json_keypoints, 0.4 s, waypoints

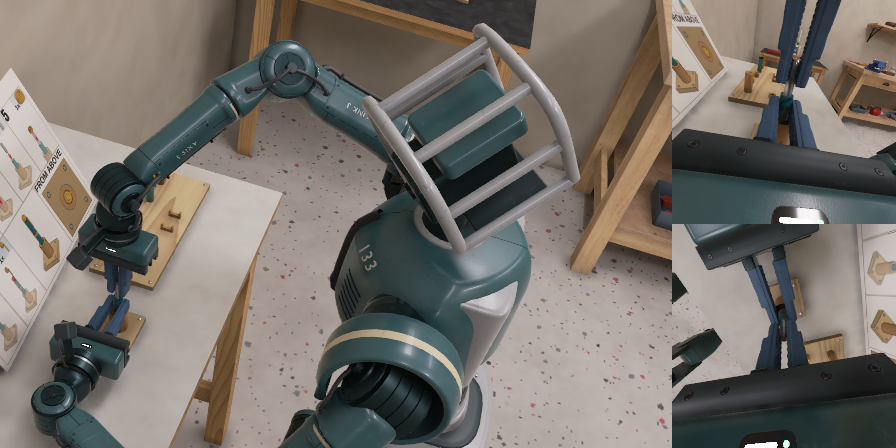R 489 38 992, -1 -1 -100, 100 -5 0, 9. L 489 45 950, 0 -100 0, -100 0 1, 14. Base. Camera 112 881 2048, 6 -73 -68, -95 -24 18
{"right": {"points": [489.6, 38.3, 1112.0, 474.6, 38.3, 992.0, 503.3, 36.8, 991.9]}, "left": {"points": [488.1, 164.9, 949.8, 471.7, 44.8, 950.1, 505.5, 44.9, 950.0]}, "base": [0.0, 0.0, 0.000]}

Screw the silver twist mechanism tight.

{"right": {"points": [489.5, 38.7, 1112.5, 462.8, 39.2, 992.5, 515.4, 36.8, 992.4]}, "left": {"points": [488.7, 164.8, 950.0, 478.3, 44.8, 950.0, 498.3, 44.7, 950.0]}, "base": [-0.1, -0.1, 0.000]}
